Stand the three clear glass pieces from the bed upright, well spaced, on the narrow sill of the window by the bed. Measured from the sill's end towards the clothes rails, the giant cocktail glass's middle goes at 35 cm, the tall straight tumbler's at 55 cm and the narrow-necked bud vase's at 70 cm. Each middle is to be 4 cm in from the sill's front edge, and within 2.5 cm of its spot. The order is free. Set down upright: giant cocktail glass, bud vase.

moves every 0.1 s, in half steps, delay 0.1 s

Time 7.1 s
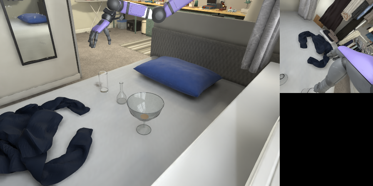C531 R447577508501600501430501429093t515490622i521603619m504605623r487605619l472601598e531539552

hold
R500494500
R500480500e500482500
R500462500e500464500
R498450501e498452501
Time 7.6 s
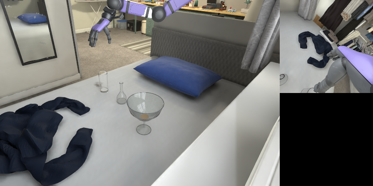C531 R447573508501600501430501429093t515490622i521603619m504605623r487605619l472601598e531536552

R500448500e497452500
R500454500e497454500
R500462500e502460499
R500480500e507472500
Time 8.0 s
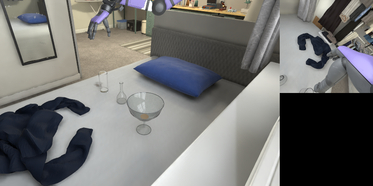C531 R446563508501600501430501429093t515490622i521603619m504605623r487605619l472601598e530526552

R500494500
hold
hold
hold
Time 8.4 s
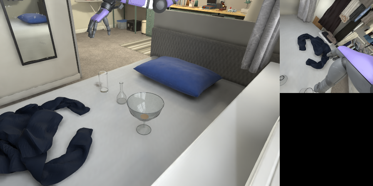C531 R447563508501600501430501429093t515490622i521603619m504605623r487605619l472601598e531525552

hold
B505500500
B517500500
B533500500
B547500500
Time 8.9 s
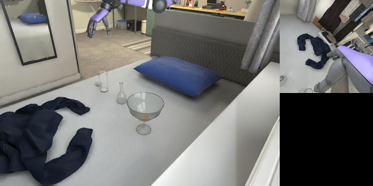C531 R444563506501600501430501429093t515490622i521603619m504605623r487605619l472601598e527525547

B556500500
B561500500
B561500500
B557500500
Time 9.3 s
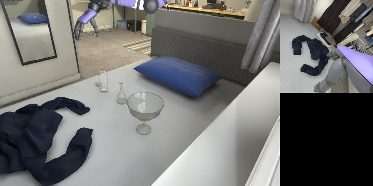C531 R428563489501600500430501429093t515490622i521603619m504605623r487605619l472601598e510525530

B547500499
B534500499
B517500500
hold
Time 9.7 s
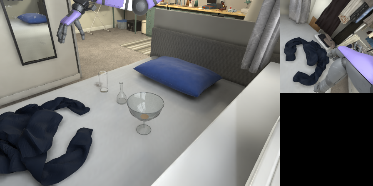C531 R415562476501600501430501429093t515490622i521603619m504605623r487605619l472601598e499525520

hold
hold
hold
hold
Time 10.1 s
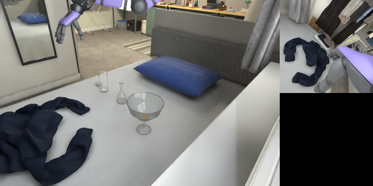C531 R415563476501600501430501429093t515490622i521603619m504605623r487605619l472602598e500525520

R501502502t500501500i500499500m500499500r500499500
R504510512500502500500t500504501i500498501l500499500
R509522526500506500500t500509501i500496501m500498500
R517538542497516500500t500502500i500499500m500499500
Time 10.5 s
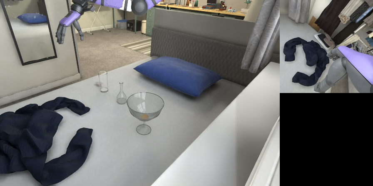C531 R416565479501600501429501430093t515494623i521601620m504604623r487604619l472601599e501527521

R523548553494526499500t500497499i500501500l500498501
R527554558492532499500
R524552557492536499500
R521548554492538499500
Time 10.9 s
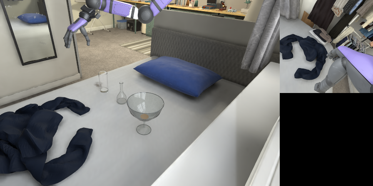C531 R421575490501600495416498447093t515492622i521602619m504604623r487604619l472599599e513539525

R519546551490540500500
R519542548490538500500
R521542547490538500500
R518540547490538500500
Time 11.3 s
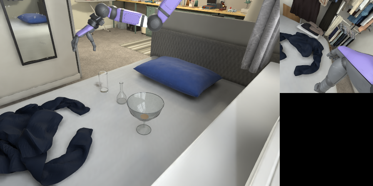C531 R424583499499599488404496472093t515492622i521602619m504604623r487604619l472599600e527549526

R518540544490538500500
R518538544493540500500
R517538542493540500500
R519540541491538502500
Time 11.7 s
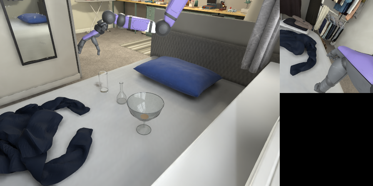C531 R428592508496598482400496499093t515492622i521602619m504604623r487604619l472599600e539555525

R516538543491538502500
R520540543491538502500
R519540541491538502500
R520544543491538502500
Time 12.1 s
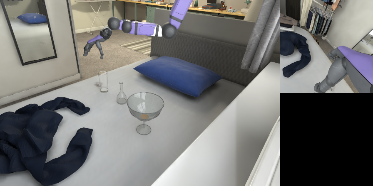C531 R432600517489597477404496526093t515492622i521602619m504604623r487604619l472599600e548558523

R518544544491538502500
R518548544491538502500
R520552543491538502500
R519556541491538502500
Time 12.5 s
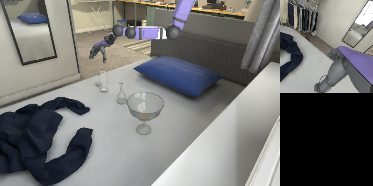C531 R435609526482595475414497551093t515492622i521602619m504604623r487604619l472599600e553559523

R519562541491538502500
R514566535493532500500
R511564524496522501500
R505550514498512501500
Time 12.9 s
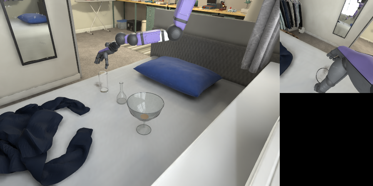C531 R438622533476594474427500569093t515492622i521602620m504604623r487604619l472599600e554560522

R502538506
R500520500
hold
hold
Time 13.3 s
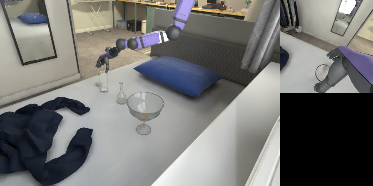C531 R439627533475593475429500570093t515492622i521602620m504604623r487604619l472599600e553559522

hold
R500512500t500505500i500496501m500496500r500496500
R502526499m500495500r500495500l500500501
R503542500t500505500m500495500r500496500
R503550500498500501500i500501500r500497500
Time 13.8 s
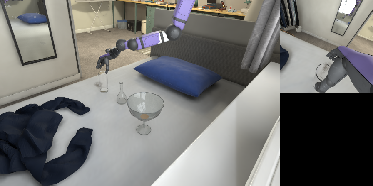C531 R439631533475594475429500570088t515496622i521598620m504600623r488600620l472599600e552559522

R500550500i500501500l500498501
R500542500
R500530500t500501500i500501500
R502520499t500499500i500497501
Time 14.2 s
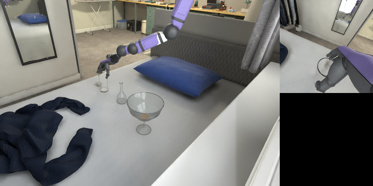C531 R439640533474593474429500570086t515498622i521599620m504598623r488598620l472597601e548558523

R500510497t500499500i500497501
hold
R500502500
hold
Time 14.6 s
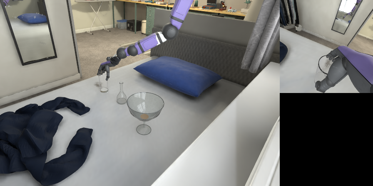C531 R439642533474593474429500570085t515497622i521597621m504598623r488598620l472597601e548558523

hold
Rt500504500i500496501m500496500r500497500l500499500
Rt500512500i500489502m500488500r500489500l500493503
Rt500512500i500488502m500488500r500489500l500495502
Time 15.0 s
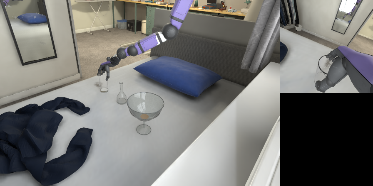C531 R439642533474593474429500570075t515502622i521592622m504593623r488593620l472594602e547558523

R500500500t500510500i500503499m500488500r500489500l500496502
Rt500507500m500488500r500489500l501495502
Rt500494500m500488500r500489500l501494502
Rt500502500i500489502m500498500r500497500l500491502
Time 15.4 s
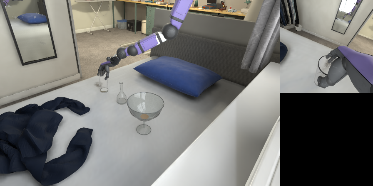C531 R439642533474593475429500570065t515508622i521595621m504581624r488578620l472587605e547558523

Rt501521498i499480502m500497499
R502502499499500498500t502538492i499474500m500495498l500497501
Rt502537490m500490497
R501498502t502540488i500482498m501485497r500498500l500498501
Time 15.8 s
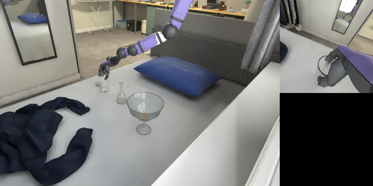C531 R439642533475593474429501570055t515512622i521581623m504582623r488579620l472582606e547558523

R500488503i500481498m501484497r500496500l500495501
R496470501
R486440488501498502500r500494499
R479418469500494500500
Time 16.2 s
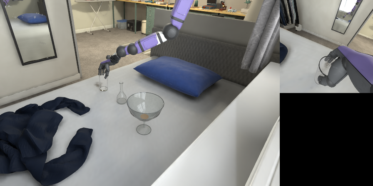C531 R438636533475593474429500570053t515513623i522580623m504583623r487578620l472577607e549558523

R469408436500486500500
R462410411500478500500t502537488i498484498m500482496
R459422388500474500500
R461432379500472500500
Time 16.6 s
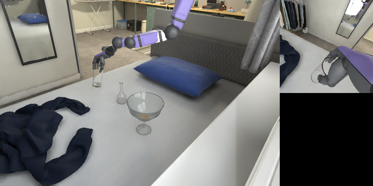C531 R432619516479593471420501560051t517514623i521577623m503583623r486579620l472577607e548558519

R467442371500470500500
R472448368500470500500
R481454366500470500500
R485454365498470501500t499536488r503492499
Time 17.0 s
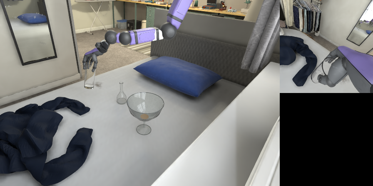C531 R426609489485594468409500542051t517514623i521577623m503583623r485579620l472577607e541555513

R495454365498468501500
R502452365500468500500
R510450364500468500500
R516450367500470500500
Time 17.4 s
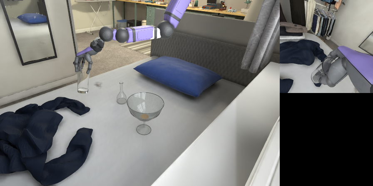C531 R427599461493594465402500521051t517514623i521577623m503583623r486579620l472577607e536552506

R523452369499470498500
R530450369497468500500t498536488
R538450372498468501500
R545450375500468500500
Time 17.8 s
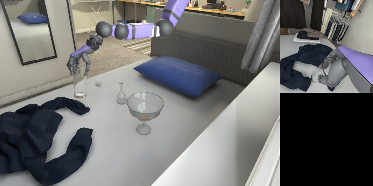C531 R433590435500593464400500499051t516514623i521577623m503583623r486579620l472577607e533548497

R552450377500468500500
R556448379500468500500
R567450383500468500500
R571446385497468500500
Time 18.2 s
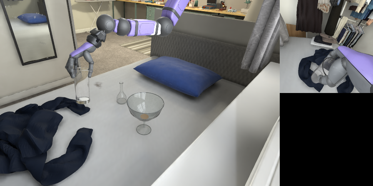C531 R445580410508594466403500477051t515514623i521577623m503583623r486579620l472577607e532545489

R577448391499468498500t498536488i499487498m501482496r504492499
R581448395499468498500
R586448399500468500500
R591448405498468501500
